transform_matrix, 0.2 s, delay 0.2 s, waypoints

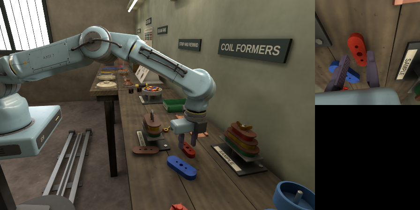R 707 -252 852, 0 0 -100, 99 14 0, 36. Camera 476 -687 1165, 22 91 -36, 97 -23 3
matrix: -0.141 0.990 -0.001 0.707 0.990 0.141 -0.001 -0.252 -0.001 -0.001 -1.000 0.852; gripper: 0.036

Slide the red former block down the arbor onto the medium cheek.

matrix: -0.141 0.990 -0.001 0.706 0.990 0.141 -0.003 -0.252 -0.003 -0.002 -1.000 0.837
